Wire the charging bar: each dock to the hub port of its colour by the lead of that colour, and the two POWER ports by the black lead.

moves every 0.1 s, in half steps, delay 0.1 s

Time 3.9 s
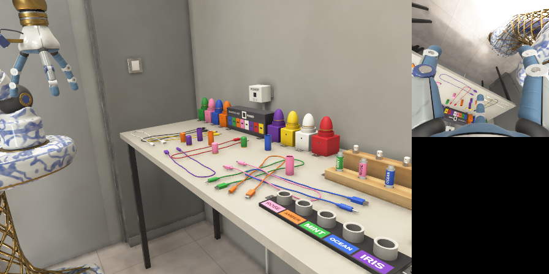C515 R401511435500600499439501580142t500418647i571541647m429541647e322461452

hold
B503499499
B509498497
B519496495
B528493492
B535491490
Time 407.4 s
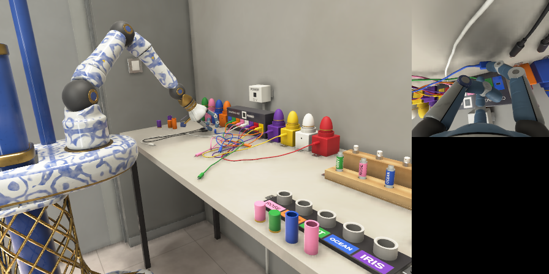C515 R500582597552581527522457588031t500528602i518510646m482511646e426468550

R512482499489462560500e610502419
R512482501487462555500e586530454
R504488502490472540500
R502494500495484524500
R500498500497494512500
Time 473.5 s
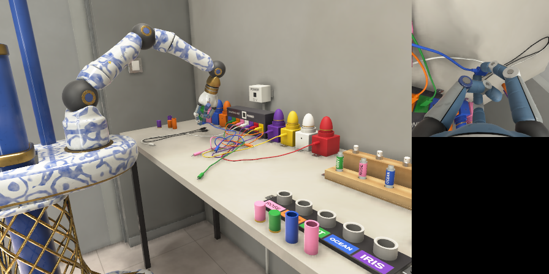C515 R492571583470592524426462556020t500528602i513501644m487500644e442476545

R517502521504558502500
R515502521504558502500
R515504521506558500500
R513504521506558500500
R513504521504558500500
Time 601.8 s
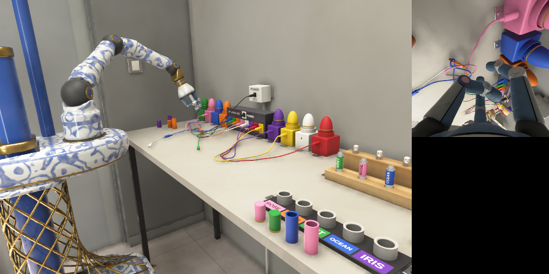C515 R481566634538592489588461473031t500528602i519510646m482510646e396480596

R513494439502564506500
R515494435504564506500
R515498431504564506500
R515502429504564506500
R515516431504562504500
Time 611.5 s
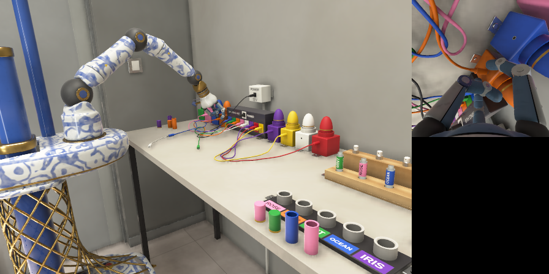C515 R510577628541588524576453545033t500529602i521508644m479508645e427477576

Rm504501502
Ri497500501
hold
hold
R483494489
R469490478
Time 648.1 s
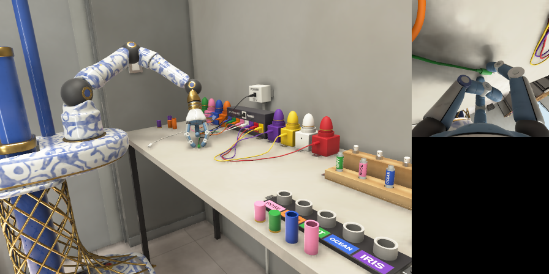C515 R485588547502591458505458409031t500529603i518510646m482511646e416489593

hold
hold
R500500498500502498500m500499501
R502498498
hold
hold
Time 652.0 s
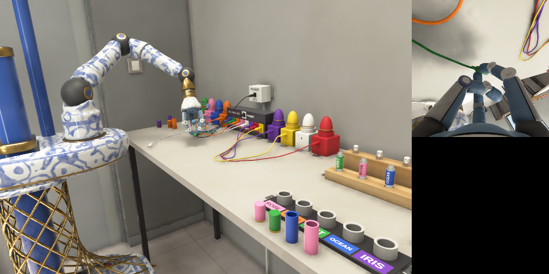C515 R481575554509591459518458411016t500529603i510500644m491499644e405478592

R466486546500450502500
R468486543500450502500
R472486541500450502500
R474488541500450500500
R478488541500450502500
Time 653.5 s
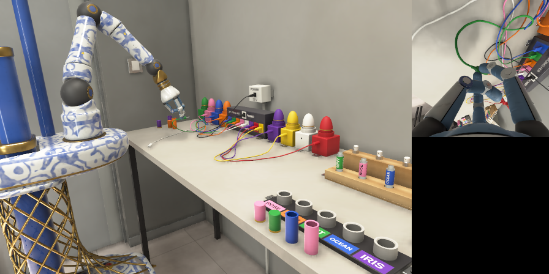C515 R467563590539592504591460509016t500529603i510500644m491499644e389449564

R518486547500450502500
R523486553500450502500
R525486557500454502500
R527486567500464502500
R528488577502478500500
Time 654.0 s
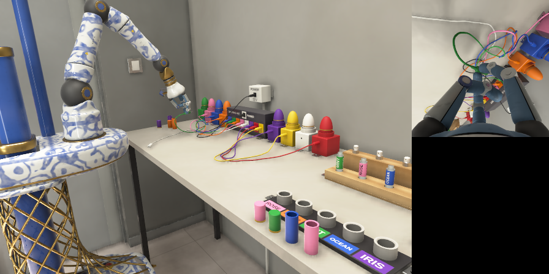C515 R472560605533592519579462547016t500529603i510500644m491499644e400449560

R526492585502488500500e518530547
R524494591e511536557
R522496593e511538557
R520498585e512538551
R515500565e510530539
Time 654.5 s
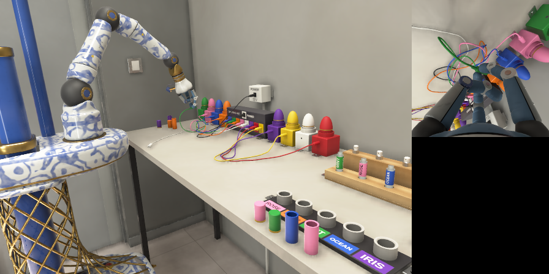C515 R478558628531593522576462553016t500529603i510500644m491499644e404458573

R508500542e507520524
R503500520e504510510
Re500504502
hold
R500498500
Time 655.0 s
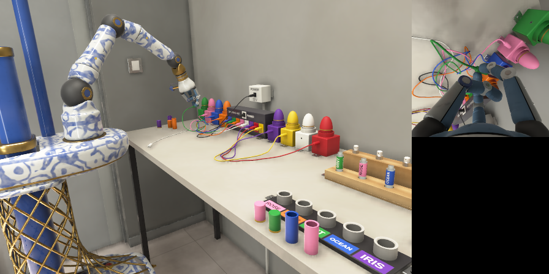C515 R480558635531593522576462553016t500529603i510500644m491499644e405461576

R500498504
R497500516
R492504532
R488508551
R483508567500498498500
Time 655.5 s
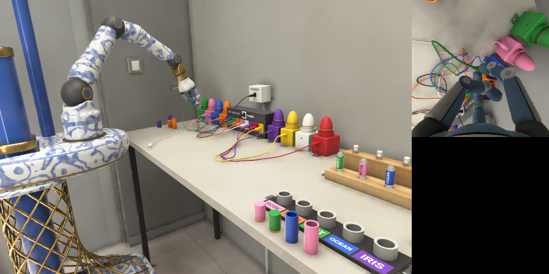C515 R479558640531592522576462553016t500529603i510500644m491499644e404464580

R478512573
R476514573
R477518571
R475522569502498500500
R475530567
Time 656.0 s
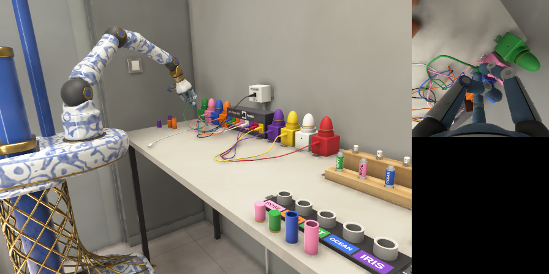C515 R473562659531592522575462553016t500529603i510500644m491499644e403475591

R479538563
R492548552500498500500
R504554538
R511544523
R513528513
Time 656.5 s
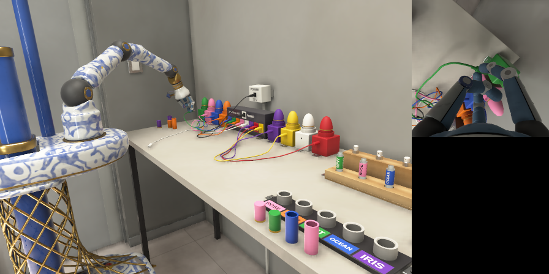C515 R470573672531593522575462554016t500529603i510500644m491499644e404487598

R510512506
R508504504
hold
hold
hold
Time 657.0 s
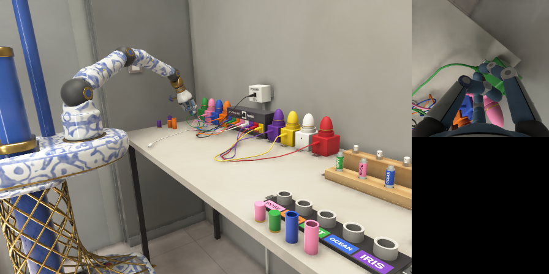C515 R473577674531592523575462554016t500529603i510500644m491499644e406492599

hold
R512500503500498500500
R524502505
R524502505
R516500507
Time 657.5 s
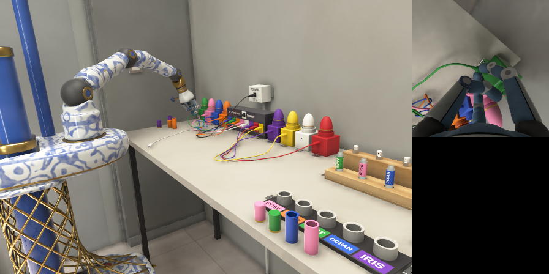C515 R476577675531592523574462555016t500529603i510500644m491499644e409495599

R512500507
R512500509
R512500509
R512498507
R514498507
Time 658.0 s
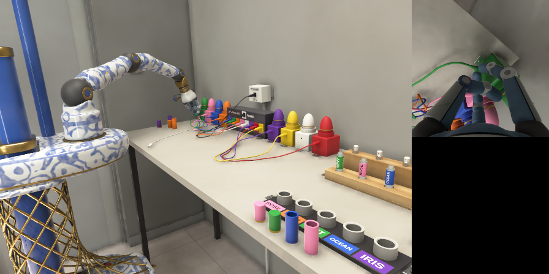C515 R479577677530593523575462555016t500529603i510498644m491497644e412499600

R512500507
R510500504
R506498502
hold
hold
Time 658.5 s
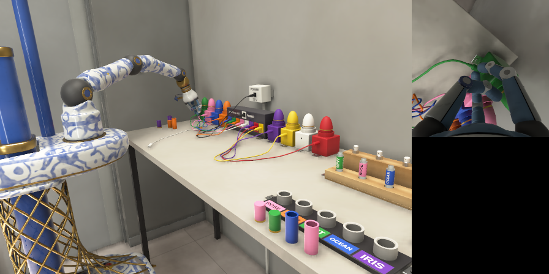C515 R481577677530593523575462555017t500529603i510497644m491495643e414502600

R510498502510500494500
R518498503519500487500
R514498503509500480500
R508500502495500478500
R506502500499500488500
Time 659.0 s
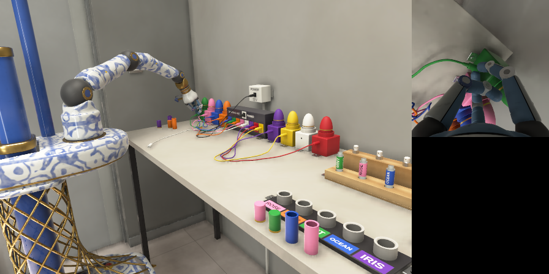C515 R482577678540587527570451553018t500529603i511496643m491494643e409498600

R506500498510500500500
R504498496508500502500
R500498496498500498500
hold
hold
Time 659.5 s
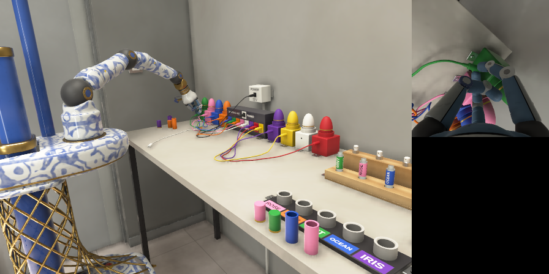C515 R482577678541586529569450552017t500529603i511496644m492495643e408495600

hold
Ri496502497m501503500
Ri511507499m487507502
Rm489506499
Ri511506498m488506499
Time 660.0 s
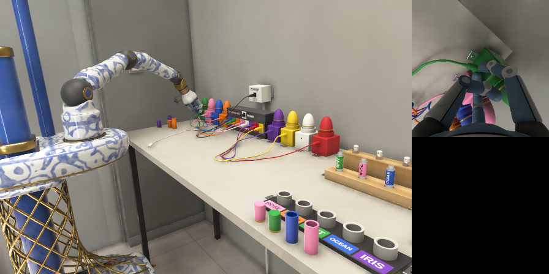C515 R483577678541586529569450552025t500529603i517500643m485499643e408495600

Ri506505501m487510502
Ri501502502m489511505
Ri498500502m494509506
R502498500t500500499i497499501m501507505
Rm507506504
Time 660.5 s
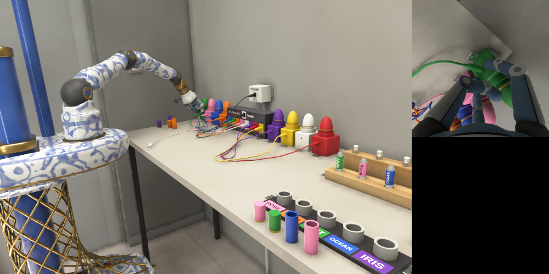C515 R482576678541586529569450552033t500529603i521504644m476504646e408495600

Rm510507504
Rm511508502
Rt500500501m508509500
R498500500500502500500t500499500m499504500
R479496489498512504500m497501499
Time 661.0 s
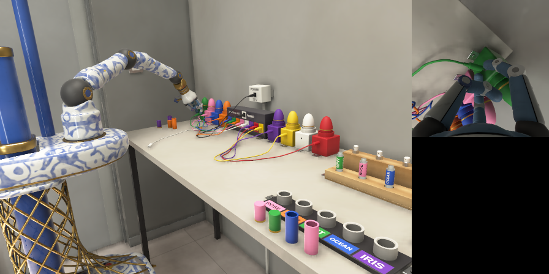C515 R482576677541586529570450551026t500528602i520503644m487505647e407495600

R459496478498520508500t500500499m495497500
R463508480498516506500i499502501m496499499
R483524489i497503501m498503499
R498524496t500500501i497504501m500505500
R498510500i497503501m501505500
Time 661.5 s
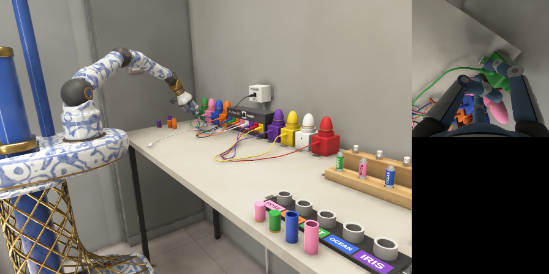C515 R476580674541588523576453545028t500528602i518506645m482506647e402493601

R498500500i499503501
R500500500
Ri500501501
Rt500500499
hold
R498500500t500500501
R496500498t500500501
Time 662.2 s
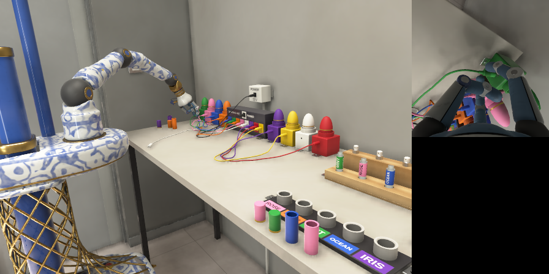C515 R475580674541588523576453545029t500528602i517509647m483509647e402493601

hold
R498498500
Rt500500499
hold
Ri497499500m503499500
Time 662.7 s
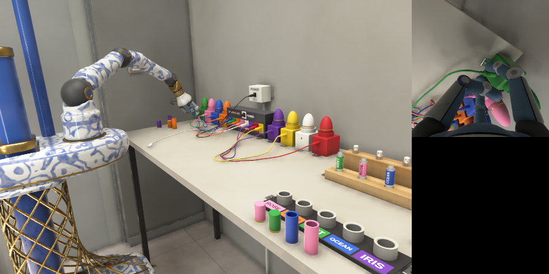C515 R475580674541588523576453545029t500528602i517509647m483509647e402493601

hold
hold
Ri497498500m503498500
hold
Ri497498500m503498500
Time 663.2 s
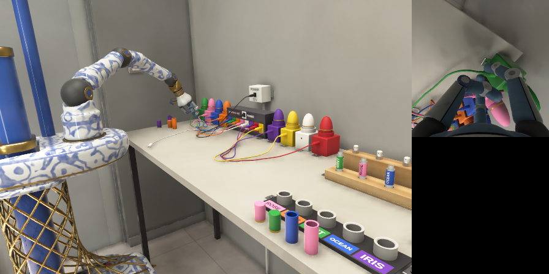C515 R475580674541588523576453545023t500528602i513507647m487508647e402493601

Ri497498500
Rm503499500
Rt500500501i497498500m503499500
Ri497499499m503499500
Rt500499499i496499499m503499500
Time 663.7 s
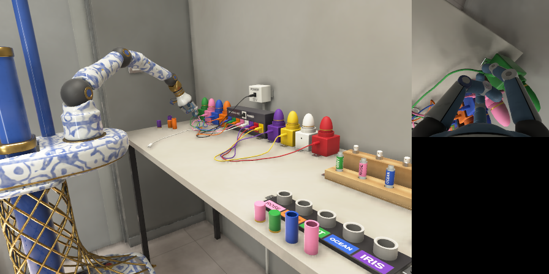C515 R475580674541588523576453545019t500528603i510505647m489506648e402493601

Rt500499499i495499498m504499499
Ri495499499m505499499
Rt500501501i496500499m507498497
R506496504i497502499m508498496
R510494508m509498495
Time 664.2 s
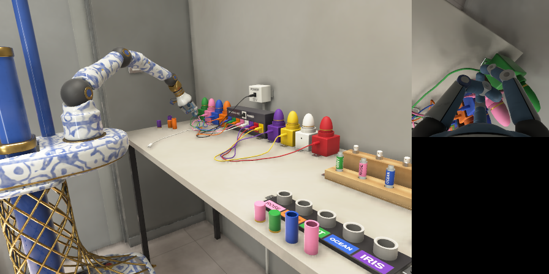C515 R475580674541588523576453545015t500528602i508503646m491504647e402493601

R512492509i498505500m509499495
R512492509i499509501m508502496
R512494507i498514502m508507497
hold
hold
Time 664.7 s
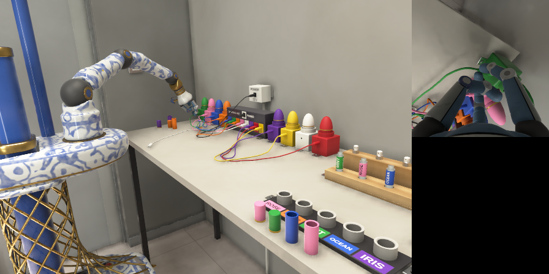C515 R476578675540588523576453545015t500529602i510502646m492501645e403494601

hold
Ri490498494m510498494
Ri483494488m517494487
Ri484495489
Ri485500492m516498490
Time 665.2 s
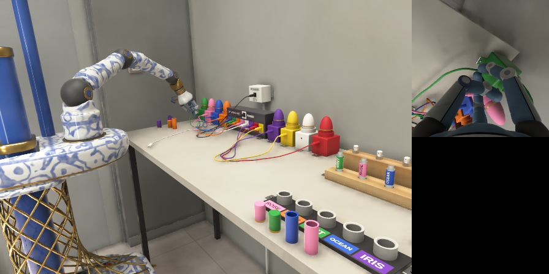C515 R477578676541588523576453545014t500529602i509497643m494496641e404495601

Ri486502493m513502494
Ri486502494m512503495
hold
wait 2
R508500502
R516500507
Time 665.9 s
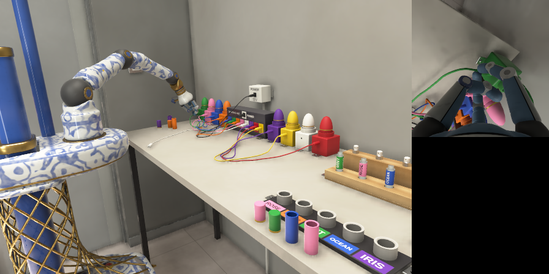C515 R477578676541588523576453545014t500529602i509497643m494496641e403495601

R520500509
R523502511
R525502511
R527502513
R529504513
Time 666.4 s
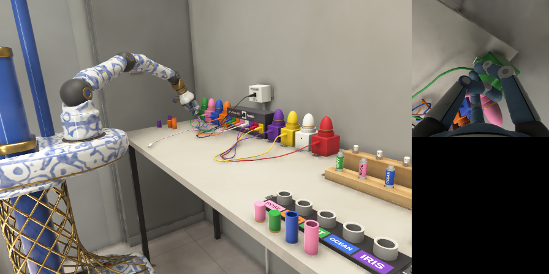C515 R479578677540589523576454545021t500528603i508489640m493487637e407499602

R533504516
R535504516
R537504518502500498500
hold
hold
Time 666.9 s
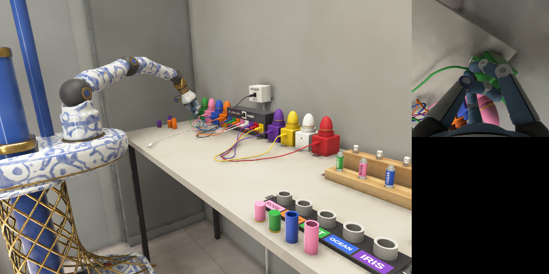C515 R481578679539589522577455545030t500529602i508482636m493480633e410504602

hold
R514504503
R498504492
R485504483
R481504481
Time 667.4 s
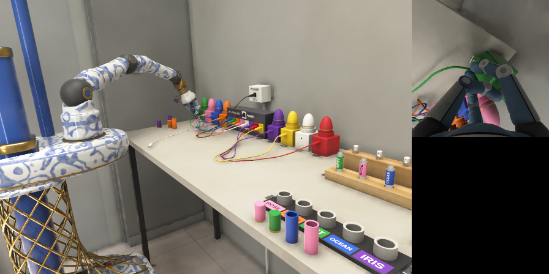C515 R479578677540589523576454545023t500528603i509488639m494487637e406497601

R489504487i484506494m513508496
Ri483500491m514501493
hold
hold
Ri512507500m484509504
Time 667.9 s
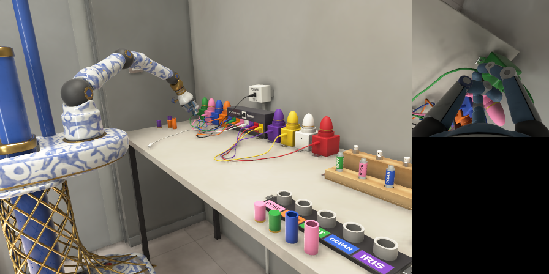C515 R477578676541588524576453545014t500529602i509498643m494496641e404494601

R500500498i511507499m486508503
Ri511507499m486507502
Ri511507501m488507502
Ri502505503m497505503
Ri498504504m502504503
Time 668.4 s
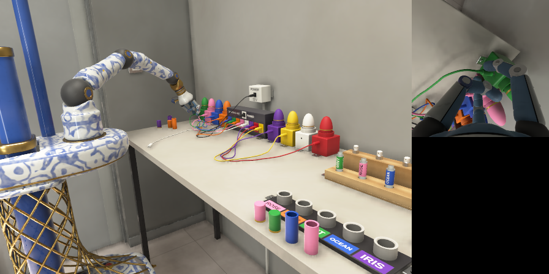C515 R477578675541588523576453545031t500529603i521505642m480504643e404494601

Ri495502503m505502502
Ri495501502m505501501
hold
hold
hold
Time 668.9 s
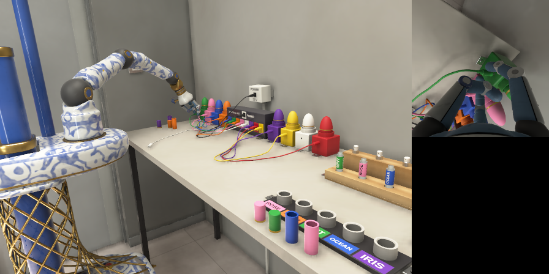C515 R477578675541588523576453545029t500529602i517509647m483509647e404494601

R494494496t500499500
R490490496
R490494496t500499499
R494504498t500500499
R498508500
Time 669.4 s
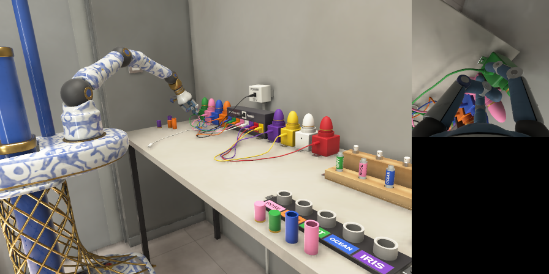C515 R475578675541588524576453545028t500528602i517509647m483509647e402492601

Rt500501501
hold
Rt500500501
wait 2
Rt500500499i497499500m503499500
hold
